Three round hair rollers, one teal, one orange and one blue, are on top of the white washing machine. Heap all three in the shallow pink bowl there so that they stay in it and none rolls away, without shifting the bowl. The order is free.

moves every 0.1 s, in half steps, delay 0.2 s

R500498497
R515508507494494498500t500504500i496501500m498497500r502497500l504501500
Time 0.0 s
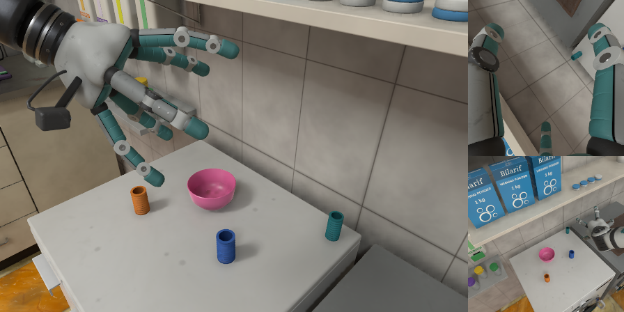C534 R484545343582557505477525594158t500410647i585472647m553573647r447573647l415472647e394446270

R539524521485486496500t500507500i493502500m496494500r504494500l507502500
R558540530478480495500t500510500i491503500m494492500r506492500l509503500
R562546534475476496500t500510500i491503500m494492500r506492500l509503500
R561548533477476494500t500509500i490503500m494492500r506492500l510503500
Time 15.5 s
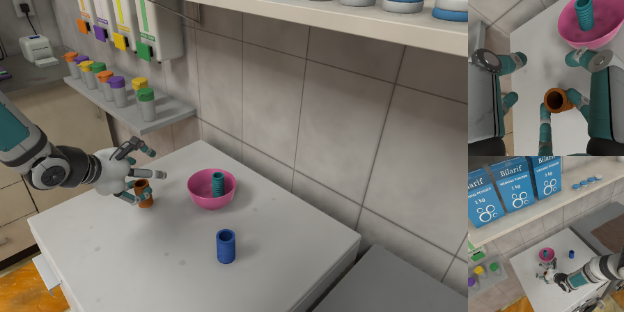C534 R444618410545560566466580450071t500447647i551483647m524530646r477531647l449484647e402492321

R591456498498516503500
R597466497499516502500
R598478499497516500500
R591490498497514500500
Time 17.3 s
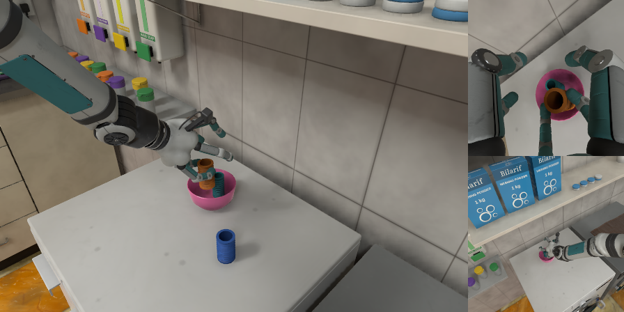C534 R484608411558563552454578458071t500447647i551483647m524530646r477531647l449484647e415493316

R508540503
R503534502501500498500
R500524500
R498514499
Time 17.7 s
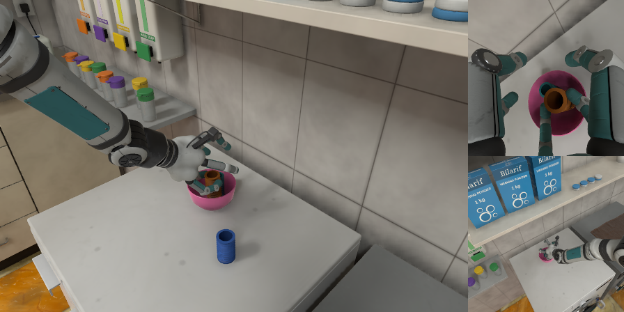C534 R486618413560560554455580460071t500447647i551483647m524530646r477531647l449484647e418503319

R498504499
hold
hold
Rm504505500r496505500
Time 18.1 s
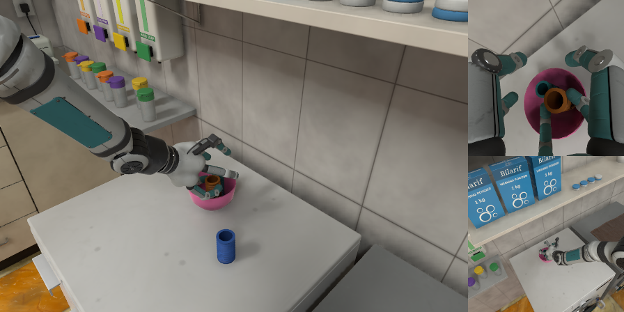C534 R486621414560559554456580461071t500447647i551483647m524530646r477531647l449484647e418507320

Rm503505500
Rm503504500
Rm503505500r497505500
Rm502504500r499503500
Rm500503500
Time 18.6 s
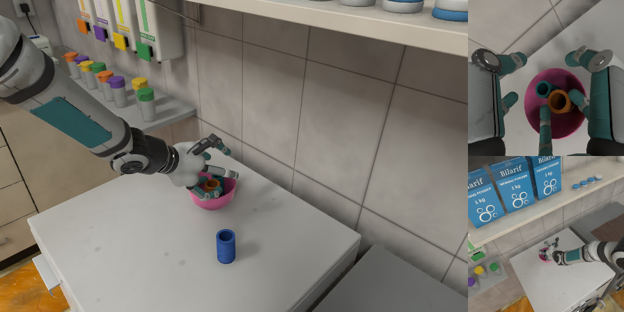C534 R486621414560559554456580461078t500447647i551483647m527534646r473535647l449484647e418507320

hold
hold
Rr500500499
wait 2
R499478494500502500500t500498500i501500500m504506500r495507500l499499500
R500456487500506500500t500496500i504499500m506508500r494509500l496498500
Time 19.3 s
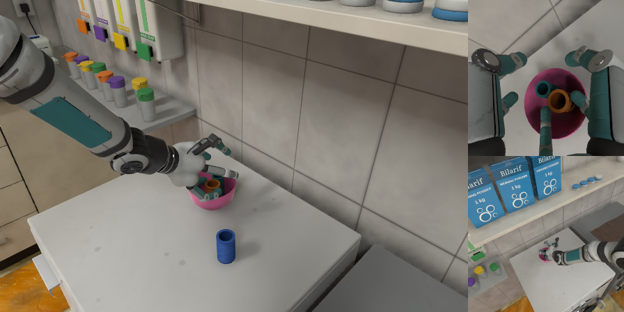C534 R486621414560559554456580460082t500447647i551483647m528538646r472537646l449484647e418507320

R500444472500508500500
R500446452500508500500
R502452430500508500500m501502500
R504464411500510500500
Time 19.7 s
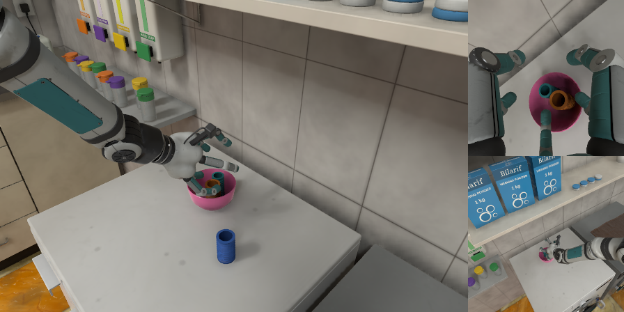C534 R486612410562559551454581462096t500443647i554483647m533545647r467545646l446482647e417499318

R506478403500512500500
R505492400500512500500
R508506399499512502500
R510516403499512502500
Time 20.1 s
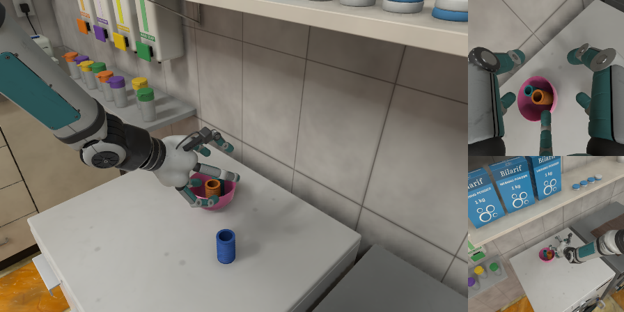C534 R487605390566559547451581466098t500443647i554482647m533546647r467546646l446482647e417486311

R515530423498510499500
R519540444498508499500
R514528470
R503508490500502500500
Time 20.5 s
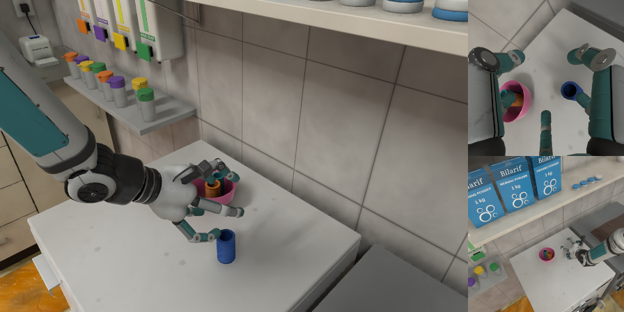C534 R490610371569560541449580470098t500443647i554482647m533546647r467546646l446482647e420482306

hold
hold
R509518505t500499500m501501500
R517538511
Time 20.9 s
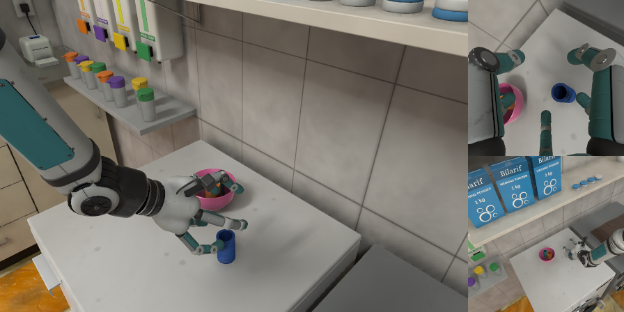C534 R491613369570560540448580470098t500443647i554482647m533546647r467546646l446482647e422484306

R521544512
R518538509
R513528506
R508516503
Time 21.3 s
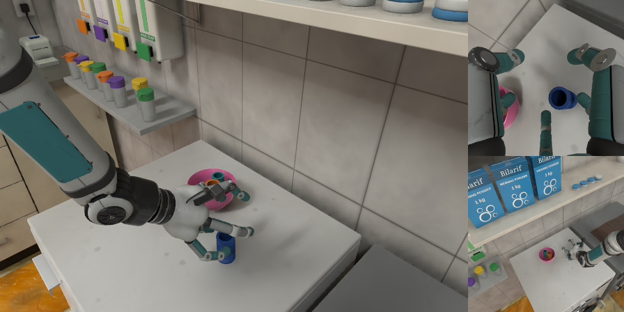C534 R495621372570560539448580470099t500442647i554482647m534547647r467546646l446482647e425491309

R503506500
hold
hold
hold
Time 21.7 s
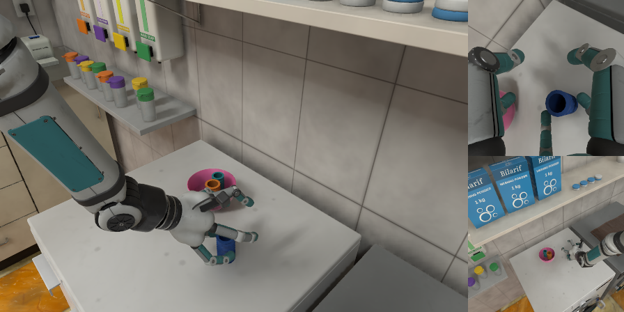C534 R497624372570560540448580470099t500442647i554482647m534547647r467546646l446482647e426495310

Rt500503499i498501500m495494500r504494500l502501499
hold
Rt500502500m495494500r504494500l502501500
Ri499500500m496494500r504495500
Rm496495500r504495500
Rm496495500r504495500
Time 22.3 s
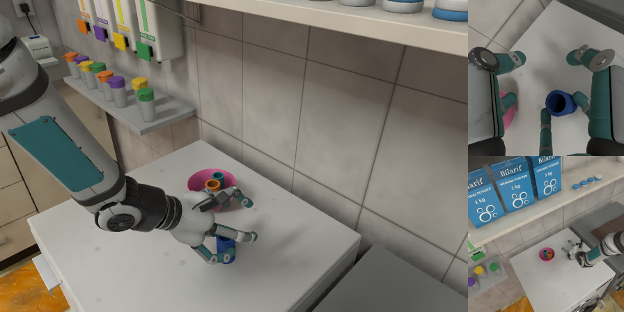C534 R497624372570560540448580470088t500445646i553483647m529541647r470540646l447483646e426495310

Rm496495500r504495500
Rm496495500r504495500
Rm496495500
Rm495495500r505496500
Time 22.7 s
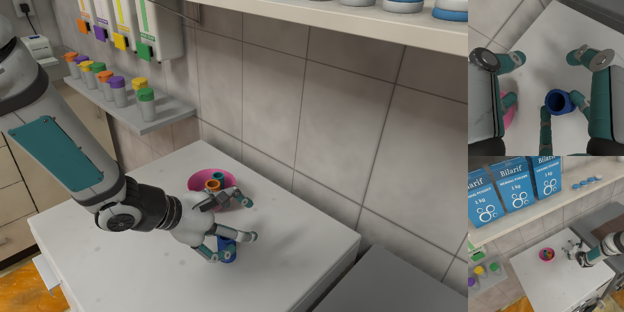C534 R497624372570560540448580470080t500445647i553483647m526535647r474535647l448483647e426495310

Rm493495499r507497500
Rm492497498r508497499
R498494499m491499498r510498498
R494474508502506501500
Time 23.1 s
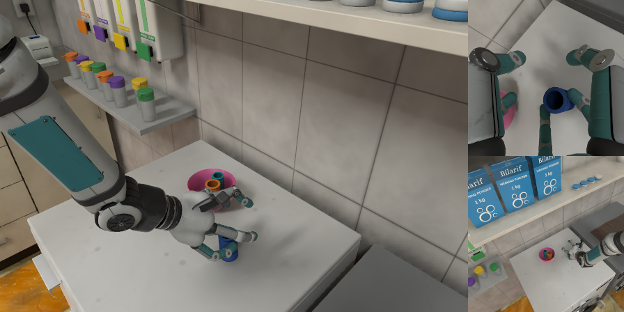C534 R497624372570560540448580470075t500445647i553483647m525531647r474532648l448483647e426495310

R489450520500512503500
R483442535499514502500
R476446550499514502500
R472456557499516502500
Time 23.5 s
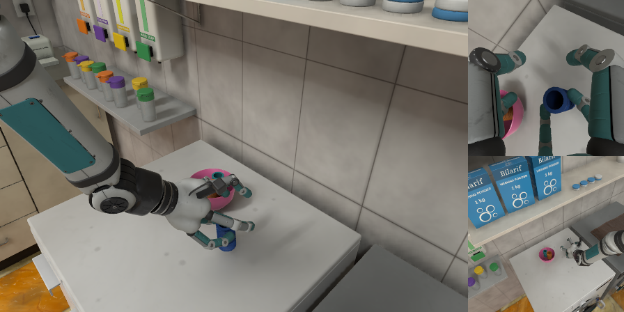C534 R495617376571560536446580474075t500445647i553483647m525531647r475532647l448483647e424492310

R472460562499516502500
R468468566500516503500
R465472570500518503500
R463480575499518502500
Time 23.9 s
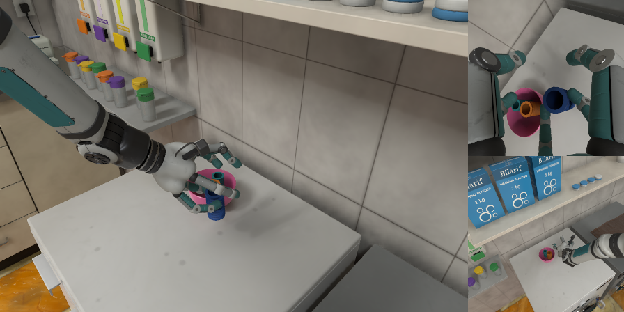C534 R489608389574562527442579479075t500445647i553483647m525531647r475532647l448483647e415489314

R461486581499518502500
R462494577500518503500
R466502565500514503500
R481502536500508503500
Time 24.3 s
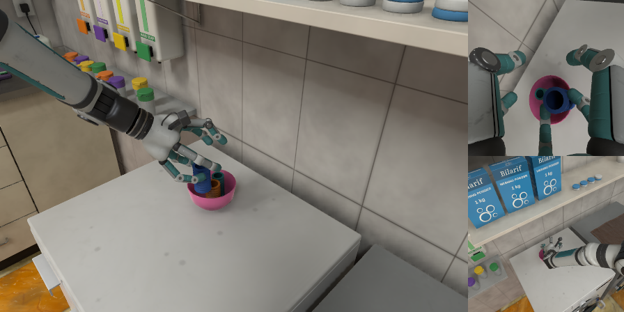C534 R481604406576563516438578487075t500445647i553483647m525531647r475532647l448483647e408498321

R495498509
hold
hold
hold
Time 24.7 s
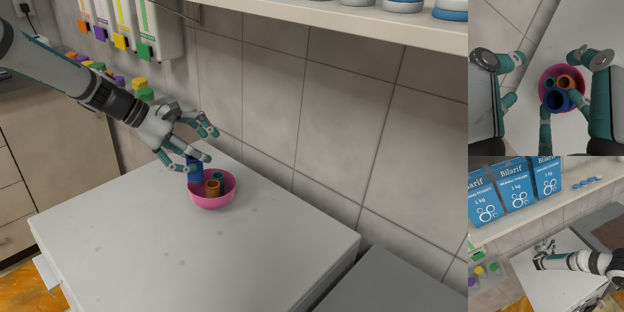C534 R477605413576564512437577491075t500445647i553483647m525531647r475532647l448483647e405507325

hold
R506504512502500497500
R510506526502500494500
R510506526503500492500
R506504518505500494500
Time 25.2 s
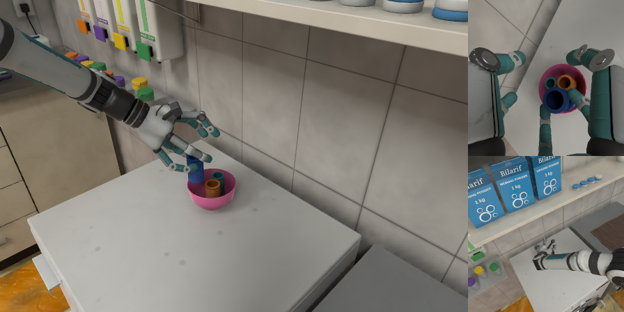C534 R478605414576563512437577491075t500445647i553483647m525531647r475532647l448483647e405508326

R504524508
R503544500
R504558495
R505554494
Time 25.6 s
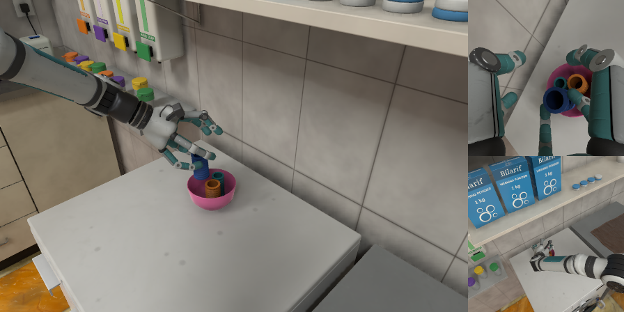C534 R479608419579560513440580493075t500445647i553483647m525531647r475532647l448483647e404517327

R504538495
R502518497
hold
R501500496
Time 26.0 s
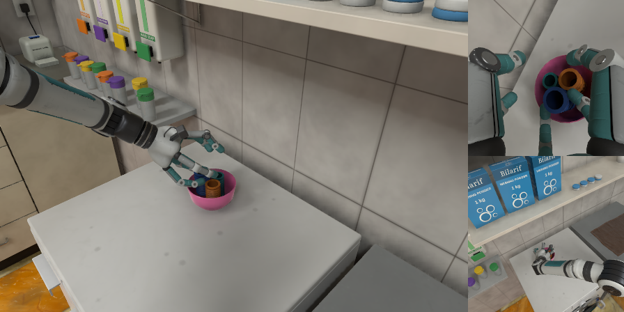C534 R480620419579560513440580493075t500445647i553483647m525531647r475532647l448483647e405527328

Rr502502499
Rr503503499
Rr504505499
Rm495500499r507502498
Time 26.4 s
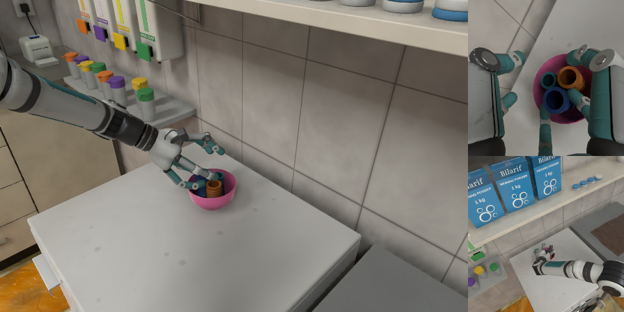C534 R480621419579560514440580493075t500445647i553483647m525531647r474533647l448483647e405527328

R500496497m496500499r509499498
Rm497501499r510496498
R500496497
hold
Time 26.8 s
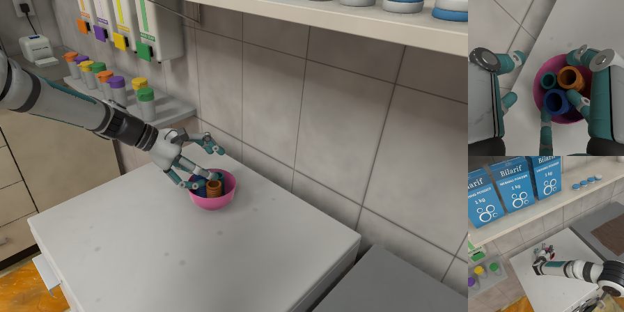C534 R480621419579560514440580493078t500445647i553483647m524532647r473538647l448483647e405527328

hold
hold
Rm504505500r496506500
hold
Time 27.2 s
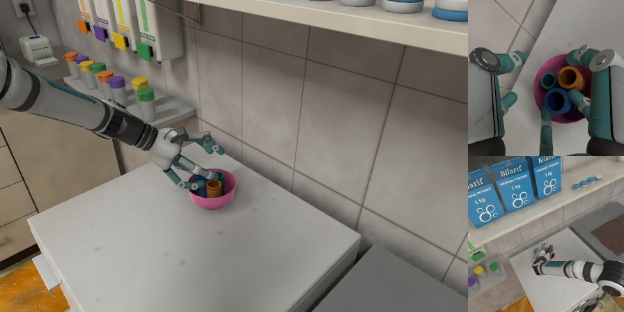C534 R480620419579560514440580493078t500445647i553483647m526533647r475536647l448483647e405527328

Rm504505500
Rm503504500r498503500
Rm500502500r499500500
Rm499501500r500499500
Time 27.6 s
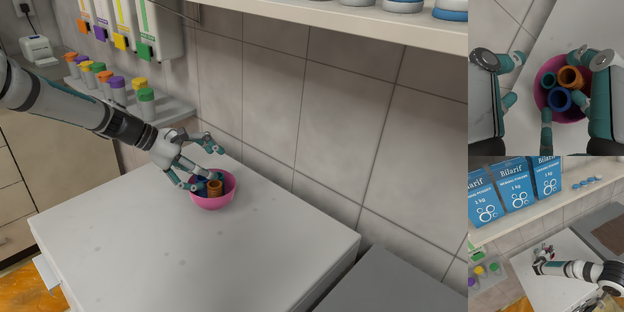C534 R480620419579560514440580493086t500445647i553483647m530538647r472541647l448483647e405527328

Rm498501500r500498500
Rm497500500
Rm497500500
Rm497500500
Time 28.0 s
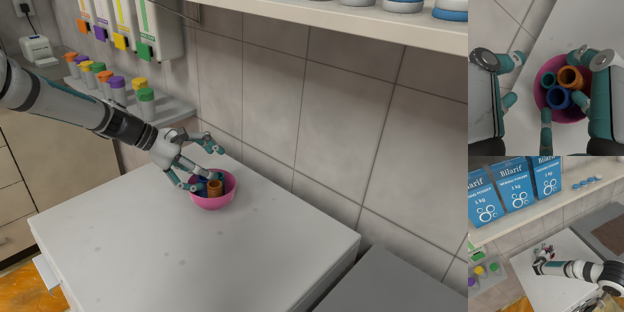C534 R480620419579560514440580493086t500445647i553483647m529539647r471540647l448483647e405527328

Rm499500500
Rm501500500
R501494496m506506500r496505500
R498476493t500497500i502499500m508509500r495507500l497499500
R490456490m506507500r495507500
R473446479
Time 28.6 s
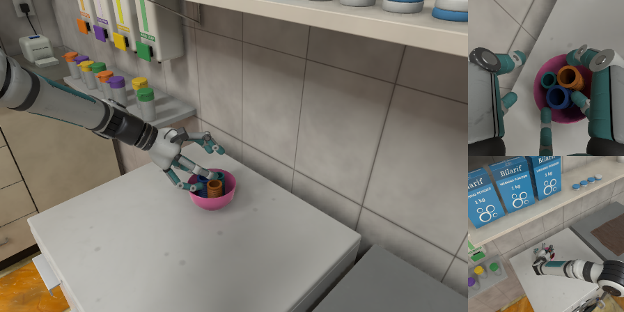C534 R480620419579560514440580493089t500445647i553483647m530541647r470541647l448483647e405527328

R458444466
R439448454i501500500
R427458447
R427466447
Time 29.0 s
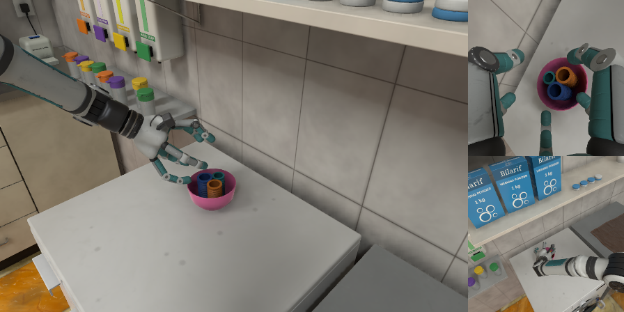C534 R473608413579560514441580493099t500442647i554482647m534546647r466547647l445482647e403511327

R436472452
R462484470
hold
hold
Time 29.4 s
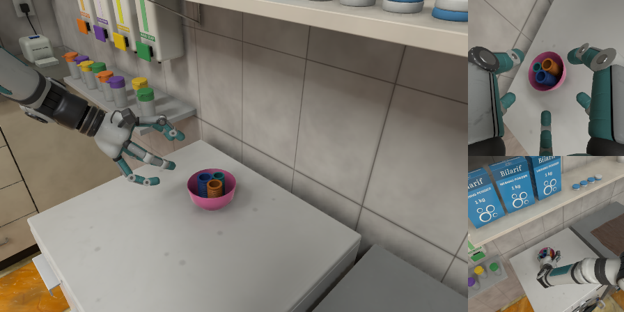C534 R458602403579560514441580493100t500442647i555482647m534546647r466547647l445482647e395493323

hold
hold
R501496496
hold
